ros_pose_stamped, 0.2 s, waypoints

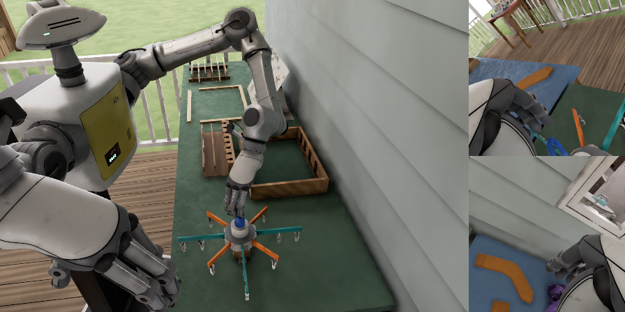R 443 -532 547, 0 0 -100, 100 0 0, 104, tips 9 -10 133, 25 112 135, 7 113 135, -11 113 131. L 494 -73 223, 0 1 -100, 26 96 0, 71, tips 12 -7 134, 25 -94 135, 6 -94 135, -11 -95 132. Base. Camera 615 -701 852, -16 79 -59, 98 17 -4
right_pose: {position: {x: 0.4428, y: -0.5320, z: 0.5466}, orientation: {x: -0.707, y: -0.707, z: 0.000, w: 0.001}}
right_gripper: {position: 0.1037}
right_thumb: {thumb_x: 0.0088, thumb_y: -0.0100, thumb_z: 0.1331}
right_index: {index_x: 0.0249, index_y: 0.1123, index_z: 0.1349}
right_middle: {middle_x: 0.0065, middle_y: 0.1127, middle_z: 0.1353}
right_ring: {ring_x: -0.0114, ring_y: 0.1131, ring_z: 0.1313}
left_pose: {position: {x: 0.4937, y: -0.0725, z: 0.2226}, orientation: {x: -0.133, y: -0.991, z: -0.002, w: 0.002}}
left_gripper: {position: 0.0708}
left_thumb: {thumb_x: 0.0115, thumb_y: -0.0074, thumb_z: 0.1339}
left_index: {index_x: 0.0248, index_y: -0.0943, index_z: 0.1355}
left_middle: {middle_x: 0.0060, middle_y: -0.0945, middle_z: 0.1352}
left_ring: {ring_x: -0.0111, ring_y: -0.0946, ring_z: 0.1317}
base: {forward: 0.0000, left: 0.0000, turn_left: 0.000}

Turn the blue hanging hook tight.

right_pose: {position: {x: 0.4437, y: -0.5319, z: 0.5463}, orientation: {x: -0.707, y: -0.707, z: 0.001, w: 0.001}}
left_pose: {position: {x: 0.4938, y: -0.0725, z: 0.2060}, orientation: {x: -0.134, y: -0.991, z: -0.001, w: 0.002}}
left_gripper: {position: 0.0709}
left_thumb: {thumb_x: 0.0118, thumb_y: -0.0074, thumb_z: 0.1339}
left_index: {index_x: 0.0249, index_y: -0.0939, index_z: 0.1356}
left_middle: {middle_x: 0.0060, middle_y: -0.0947, middle_z: 0.1353}
left_ring: {ring_x: -0.0110, ring_y: -0.0947, ring_z: 0.1318}
base: {forward: 0.0000, left: 0.0001, turn_left: 0.000}
